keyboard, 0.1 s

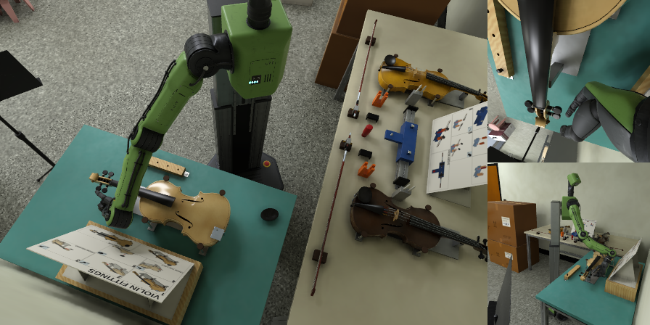R -516 1159 437, -76 10 64, 4 99 -10, 10, tips 15 29 124, 16 64 125, 6 43 74, -10 40 66. Base. Camera 1289, 3 89 45, 100 -3 0

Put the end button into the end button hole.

-
